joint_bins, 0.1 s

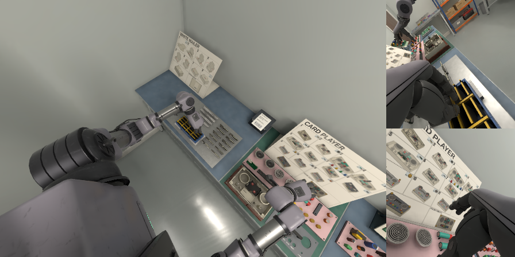R joints 12 -4 90 150 47 -156, 619 -190 138, 34 -19 -92, 88 -27 38, 96, tips 15 -12 123, 26 105 124, 5 106 125, -16 106 122, -40 102 103. L joints 4 31 91 71 -90 -81, 397 347 80, -1 -5 -100, -11 99 -5, 6, tips 15 -36 124, 21 -57 125, 5 -57 124, -12 -42 56, -28 -39 51. Torso joints 578. Base. Camera 193 51 869, 23 36 -90, 84 -55 0

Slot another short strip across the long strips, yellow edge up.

128 128 128 128 128 128 255 128 128 128 128 128 128 128 128 128 128 128 128 128 128 128 121 138 133 136 142 140 25 128 128 128 128 128 128 128 127 128 128 128 130 128 128 130 128 128 128 128
